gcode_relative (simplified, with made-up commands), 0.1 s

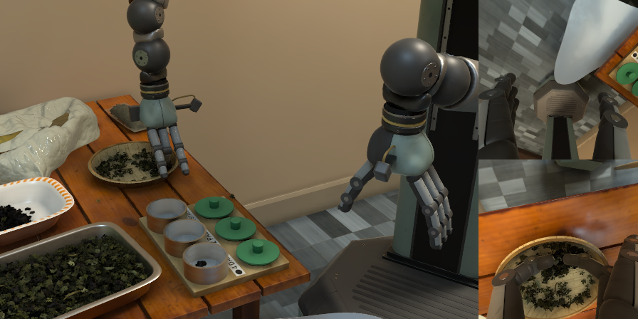R 292 -519 13, 8 11 -99, 59 80 14, 12, tips 0 -16 129, 23 101 131, 0 14 131, -23 102 129. L 474 58 163, 0 0 -100, 0 -100 0, 126, tips 0 76 145, 23 -74 147, 0 -74 147, -23 -74 147. Base. Camera 1357 343 724, -75 -47 -46, -53 85 0

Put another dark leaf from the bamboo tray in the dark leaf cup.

T1 G91 G1 X-0.2 Y0.6 Z-1.7 A0.0 B0.0 C0.0 S12.9
